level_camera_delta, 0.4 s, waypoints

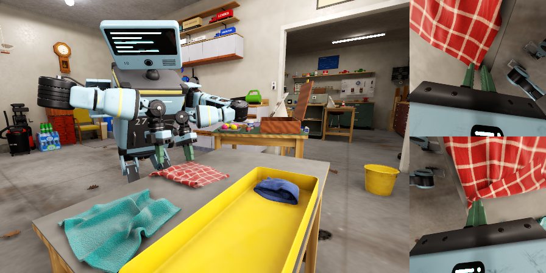R -185 234 765, 6 100 -5, 80 -7 -59, 0. L -80 283 946, 19 95 -26, -78 31 55, 15. Base. Camera 302, 0 18 98, 100 2 0

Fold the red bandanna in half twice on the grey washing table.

R505499494502500500500 L495476503515501520495 B500500500
